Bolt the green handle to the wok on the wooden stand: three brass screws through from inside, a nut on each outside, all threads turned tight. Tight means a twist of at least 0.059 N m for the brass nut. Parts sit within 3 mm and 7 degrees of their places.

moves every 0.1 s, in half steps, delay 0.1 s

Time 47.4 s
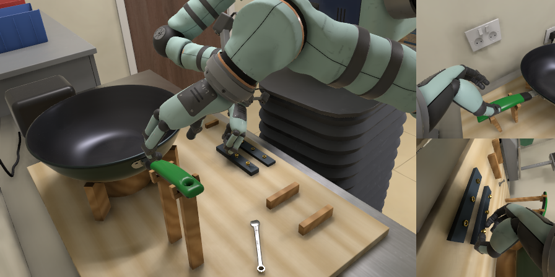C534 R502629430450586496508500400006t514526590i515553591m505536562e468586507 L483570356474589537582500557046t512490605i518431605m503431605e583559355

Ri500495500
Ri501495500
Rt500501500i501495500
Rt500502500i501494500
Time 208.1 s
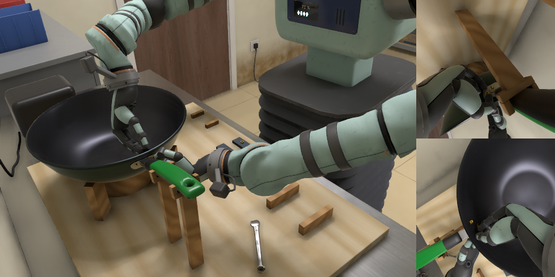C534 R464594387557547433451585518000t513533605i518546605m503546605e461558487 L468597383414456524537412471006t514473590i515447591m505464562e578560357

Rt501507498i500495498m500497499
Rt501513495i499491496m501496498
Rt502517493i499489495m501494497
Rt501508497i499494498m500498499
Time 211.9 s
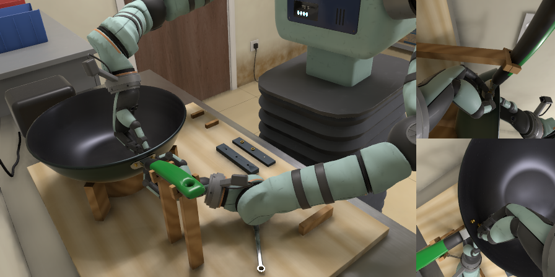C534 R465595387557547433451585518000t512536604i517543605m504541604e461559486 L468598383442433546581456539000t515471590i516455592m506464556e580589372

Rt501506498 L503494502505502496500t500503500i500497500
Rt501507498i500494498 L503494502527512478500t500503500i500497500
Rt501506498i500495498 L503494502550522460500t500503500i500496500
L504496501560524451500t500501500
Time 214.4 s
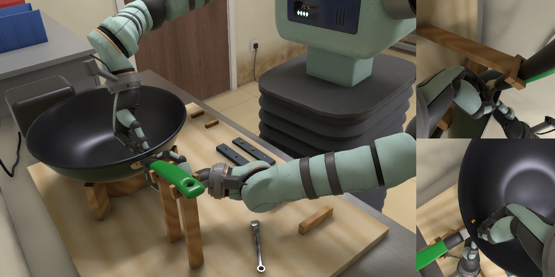C534 R465594387557547433451585518000t512537604i518543605m504541604e461559486 L468598383434436538574435518000t515472590i516455591m506464560e582582365

Rt502514494i498490496m500496498 L503498500464484530500t500494498i501506497
Ri498491496 Lt500493497i501507497m500500497
L502496501499498502500
Lt500496499i501504498m500500497
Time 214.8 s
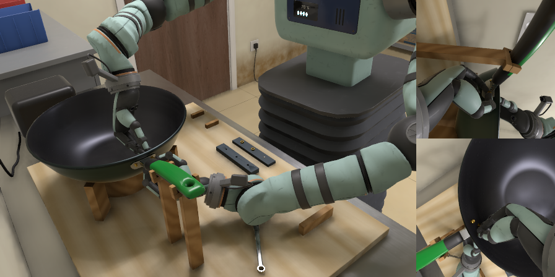C534 R465594387557547433451585518000t511537604i518542605m503541604e461558486 L468598383442434547581456538000t515471590i516455592m506464557e580589372

Lt500495498i501505497
Lt500497499i501503498
L503494502t500499499i500501499m500500501
Lt500501500i500499500
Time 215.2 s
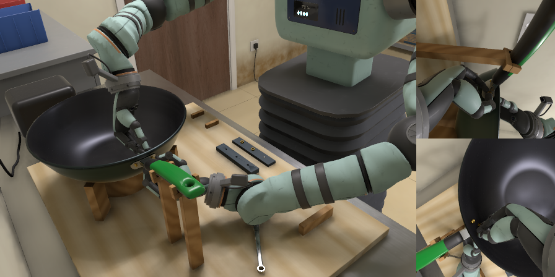C534 R465594387557547433451585518000t511537604i518542605m503541604e461558486 L468598383441434546581456539000t515471590i516455592m506464555e580589372

Lt500502500
L503496502504502498500t500503500i500498500
L503496502527512481500t500503500i499497500
L503494502552522459500t500503500i499496500
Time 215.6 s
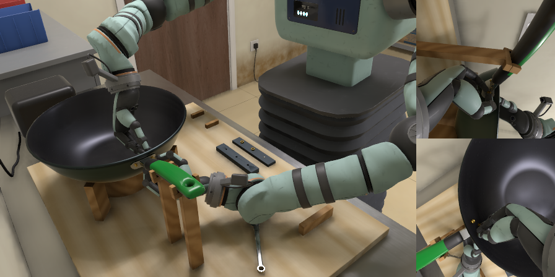C534 R465594387557547433451585518000t511538604i518542605m503541604e461559486 L468598384440433545580452535002t515473590i516453591m506464556e580589371

L506494502560524448500t500501500i499496500m500500501
L506494502560524445500i500496500m500500503
L505494504558524444500t500499500i500497500m500500505
L503494502554522446500
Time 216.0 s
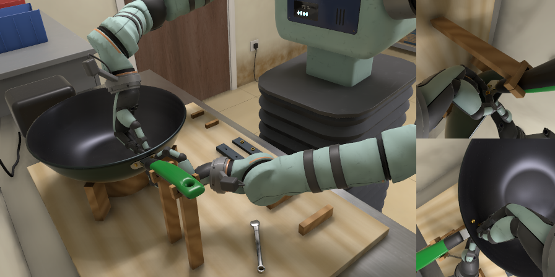C534 R465594387557547433451585518000t511538604i518542605m503541604e461559486 L468597384422444528556418491006t515475590i515449591m506464557e583577362

L504494498532512464500m499500504
L502494497
hold
hold
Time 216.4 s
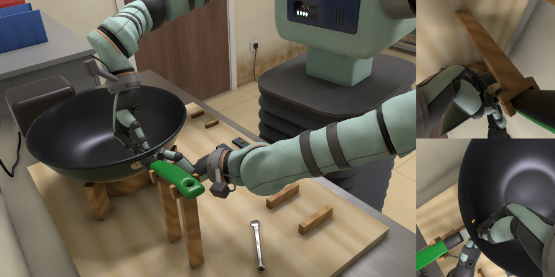C534 R465594387557547433451585518000t511538604i518542605m503541604e461559486 L468598383414456524537412471006t515474590i515447591m505464562e578560357

L502498501t500495500i500505500
hold
Li500505500
Lt500502500i501505500
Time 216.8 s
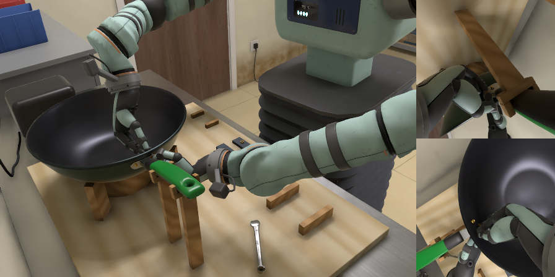C534 R465594387557547433451585518000t511538604i518542605m503541604e461559486 L468598383414456524537412471002t515471591i515451592m505464562e578560357

Li501505500
L500498503496500505500i501505500
L500498503476492525500t500498499i500502499
L500498503454482548500t500494498i500503497m500500498
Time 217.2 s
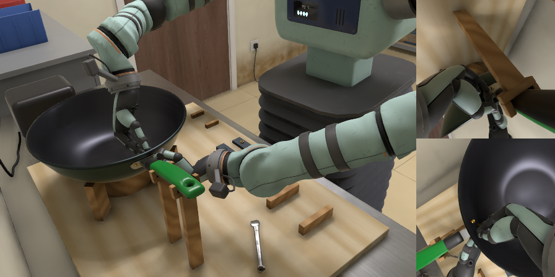C534 R465594387557547433451585518000t511538604i518542605m503541604e461559486 L467598383415453526541412475001t515473590i516456592m505464562e578560357

L501498498443478557500t501491497i501505496m501500497
L502498497441476558500t500491496i501506496
L501500498437472555500t500491496i501508495m500500497
L501500498441472551500m500500497
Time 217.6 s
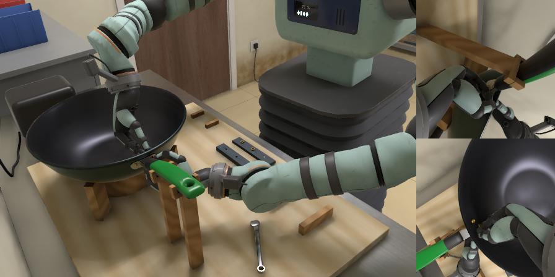C534 R465594387557547433451585518000t511538604i518542605m503541604e461559486 L468597383434435538574435518000t515471590i516454591m506464559e582582365

L503498500464482530500
L503496502487494510500m500500497
Lt499492496i501506497
Lt499491495i501507497m500500497
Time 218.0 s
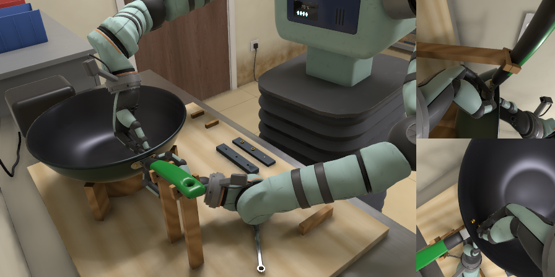C534 R465595387557547433451585518000t511538604i518542605m503541604e461559486 L468598383441434546581456539000t516472591i516455591m505464555e580589372

Lt499493496i501506497
Lt500497499i501502499m500500501
Lt500501500i500499500
L504494501t500502500
L503494502505502496500t500503500i499498500
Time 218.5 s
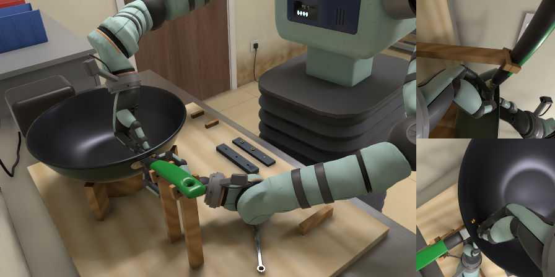C534 R465594387557547433451585518000t511538604i518542605m503541604e461559486 L468598383441433546581456539000t516472591i516454591m506464555e580589372

L503496502529512479500t500503500i500497500
L505494504550522460500t500503500i499496500
L506494502559524449500t500501500i500496500
L504496501560524445500t499500500i499497500m500500503
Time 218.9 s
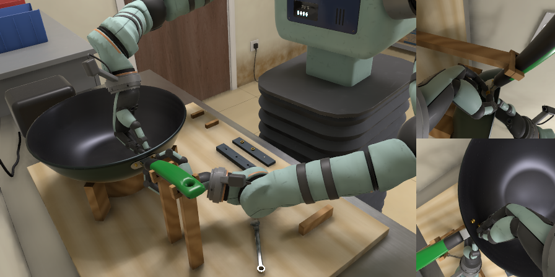C534 R465594387557547433451585518000t511538604i518542605m503541604e461559486 L468597384435434538575437521005t516475591i515451591m505464556e582585367

L503494502559524442500t499499500m500500505
L503494502554522446500i500499501m500500505
L504494498531512466500
L502494497510504487500i500499500m500500502
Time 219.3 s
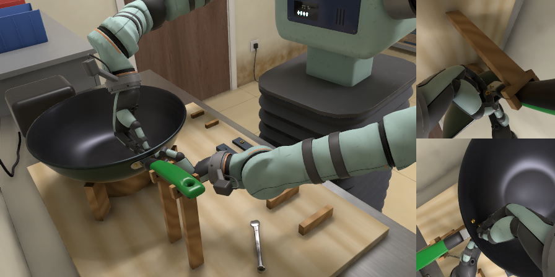C534 R465594387557547433451585518000t511538604i518542605m503541604e461559486 L468598384416452525542413475006t515475591i515448591m506464560e579564357

hold
hold
Lt500497499i500503500
L502498501t500495499i501505500
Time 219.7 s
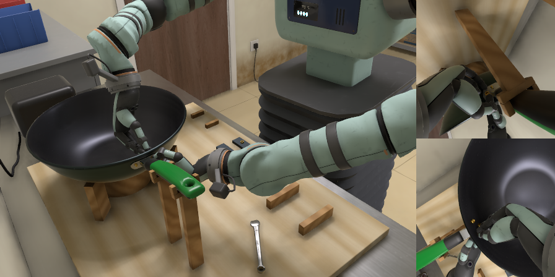C534 R465594387557547433451585518000t511538604i518542605m503541604e461559486 L468597383414456524537412470007t515474591i515447591m506464562e578559357

Lt500495500
L503498502i501505500
Lt500502500i500505500
L500498503495498504500
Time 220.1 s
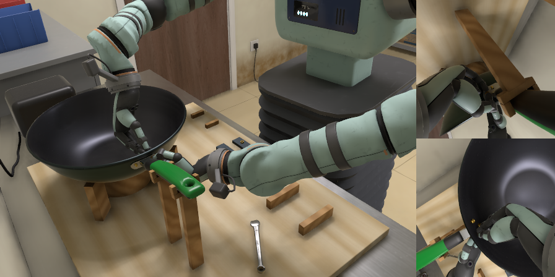C534 R465594387557547433451585518000t511538604i518542605m503541604e461559486 L468598383414456524537412470000t515471591i516454592m506464562e578560357

L499498504475492526500t500500499i499500500
L499498502454484550500t500495497i500502498m500500499
L502500497443478557500t500490496i501505496m500500498
L502500497439474557500t501489495i502507495m500500497
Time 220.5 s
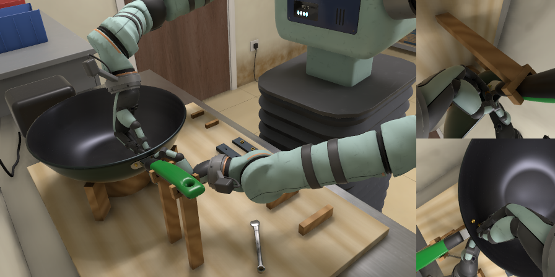C534 R465594387557547433451585518000t511538603i518542605m503541604e461559486 L467597384424442530559419495000t515472590i516455591m506464561e581572360

L501500498437472555500m500500497
L501500498442474549500i501508496m500500497
L503498500464482530500m500500497
hold
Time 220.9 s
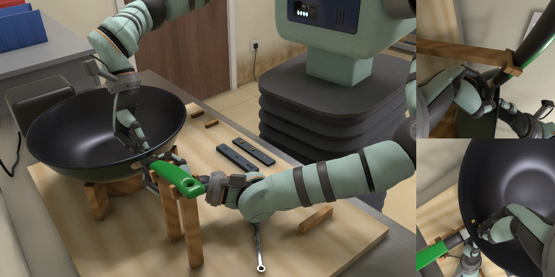C534 R465595387557547433451585518000t511538603i518542605m503541604e461559486 L468598383441433545580453536000t515471590i517455591m506464558e580588370

Lm500500497
L502496501500500500500
Lt500493497i501506497
L503496502t500497499i500502499m500500501
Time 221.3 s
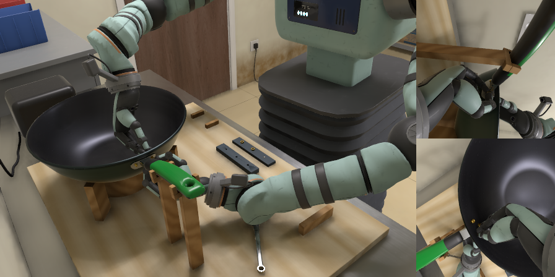C534 R465594387557547433451585518000t511538603i518542605m503541604e461559486 L468598383441433546581456539000t515471591i516455591m506464555e580589372

Lt500501500i500499500
L503494502t500502500
L503494502505502496500t500503500i500498500m500500501
L502496504526512479500t500503500i500497500
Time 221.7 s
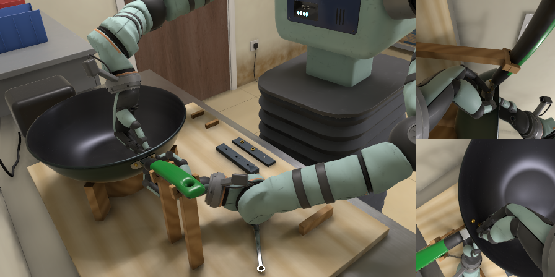C534 R465594387557547433451585518000t511538603i518542605m503541604e461559486 L468597383441433546581455538001t515472591i516454591m506464556e580589372

L502494504550522460500t500503500i499496500
L506494502562526449500t500501500i499496500
L506496502561524446500i499496500m500500503
L503494502558524444500m500500504
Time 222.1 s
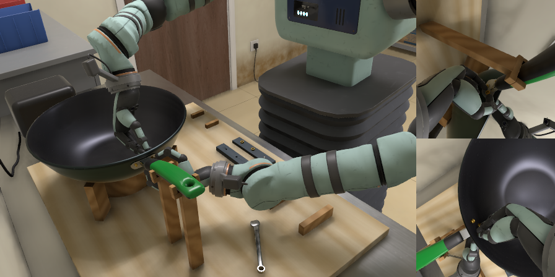C534 R465594387557547433451585518000t511538603i518542605m503541604e461559486 L468597384425441530561421497006t515474591i515449591m506464557e583577362

L503492502553522444500m500500505
L504494498531512463500t499499500
hold
L502496501501502498500
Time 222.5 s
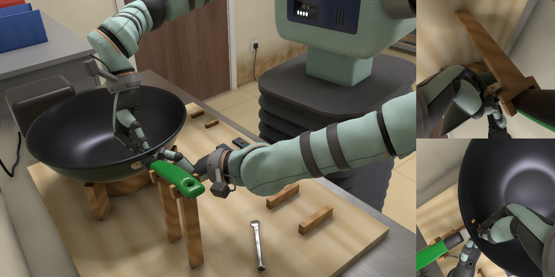C534 R465595387557547433451585518000t511538603i518542605m503541604e461559486 L468598383414456524537412471006t515474591i515447591m506464562e578560357

hold
hold
Lt500498500i500502501
L502498501t500496500i500504501
Li500505500
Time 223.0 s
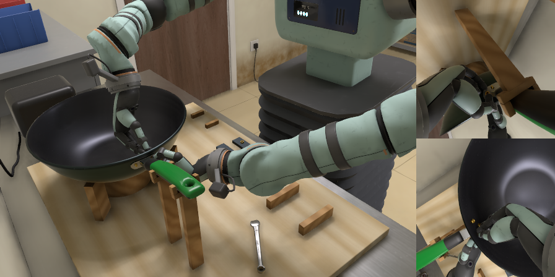C534 R465595387557547433451585518000t511538603i518542605m503541604e461559486 L468598383414456525537412470005t514473591i515448592m506464562e578559357

Lt500501500i501506500
Li501506500
L502498501495498504500i501505500
L500498503475492526500t500499499i500501499
